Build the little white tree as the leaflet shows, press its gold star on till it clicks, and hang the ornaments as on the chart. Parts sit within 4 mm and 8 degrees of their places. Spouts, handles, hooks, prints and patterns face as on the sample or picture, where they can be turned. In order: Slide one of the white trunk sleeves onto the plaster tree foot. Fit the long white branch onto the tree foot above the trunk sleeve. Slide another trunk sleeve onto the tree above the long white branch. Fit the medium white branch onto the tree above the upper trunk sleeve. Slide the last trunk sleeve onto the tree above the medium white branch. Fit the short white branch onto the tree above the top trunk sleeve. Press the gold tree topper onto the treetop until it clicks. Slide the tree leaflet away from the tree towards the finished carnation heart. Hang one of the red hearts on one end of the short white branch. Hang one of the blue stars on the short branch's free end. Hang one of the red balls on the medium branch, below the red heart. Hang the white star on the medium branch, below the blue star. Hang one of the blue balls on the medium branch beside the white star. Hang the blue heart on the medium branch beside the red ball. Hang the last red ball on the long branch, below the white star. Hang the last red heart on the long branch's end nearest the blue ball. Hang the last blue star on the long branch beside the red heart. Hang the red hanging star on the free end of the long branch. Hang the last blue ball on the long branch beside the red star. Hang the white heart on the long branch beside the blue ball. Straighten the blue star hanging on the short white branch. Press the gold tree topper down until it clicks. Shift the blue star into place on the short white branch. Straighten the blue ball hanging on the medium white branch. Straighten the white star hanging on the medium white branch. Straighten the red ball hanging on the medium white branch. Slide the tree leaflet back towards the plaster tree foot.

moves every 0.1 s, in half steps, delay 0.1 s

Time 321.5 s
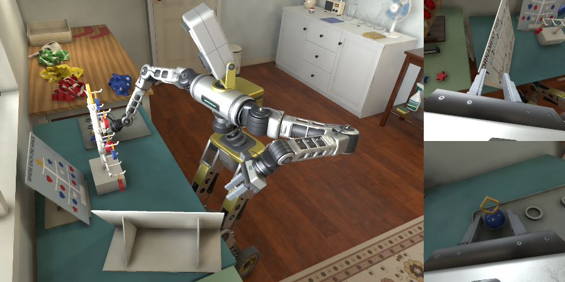C536 R341753599415543470467500594048e423670635 L514682429431572492494505600036e615655468

R500500500500500500496
hold
R500500500500500500496
hold
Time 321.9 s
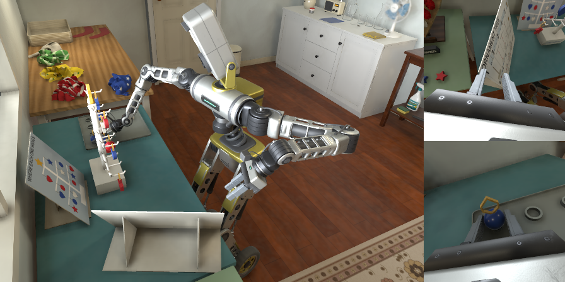C536 R340753599415543470467500594041e423670635 L514682429431572492494505600036e615655468

R500500500500500500496
hold
R500498500500500500496
R500492500
R502482499
R515468498498500501500
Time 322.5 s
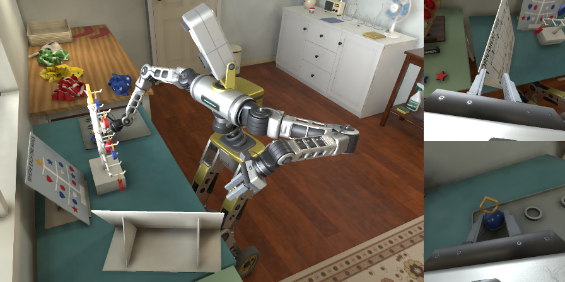C536 R341753599415543470467500594039e423669635 L514682429431572492494505600036e615655468

R534458497
R565460489497498503500
R592468474496496505500
R604474455
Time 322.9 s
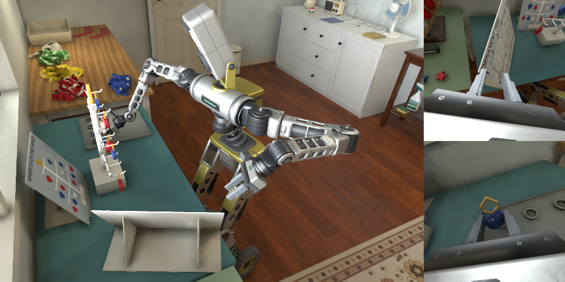C536 R348745598414541469467501594039e427663641 L514682429431572492494505600036e615654468

R602476440499496504500
R596478425499496504500
R590478415498496501500
R584478407498496501500
